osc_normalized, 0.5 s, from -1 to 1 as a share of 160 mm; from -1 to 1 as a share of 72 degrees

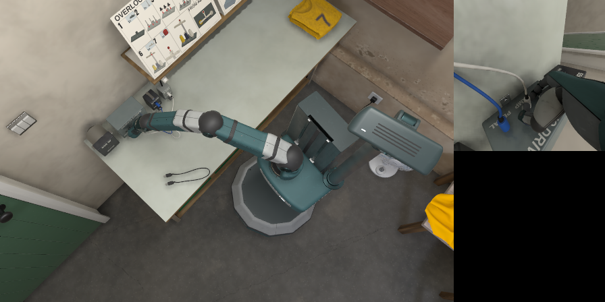R 474 -626 41, -21 -73 -65, 89 13 -44, 3, tips 21 34 107, 19 57 107, 7 46 62. Base. Camera 471 175 1583, -17 -26 -95, -80 60 -2

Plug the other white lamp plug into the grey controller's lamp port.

[0.007, 0.060, -0.002, -0.001, -0.002, 0.008, 0.99, -0.010, -0.083, 0.045, -0.017, 0.060, 0.038, 0.000, 0.000, 0.000, 0.000, 0.000, -0.002]
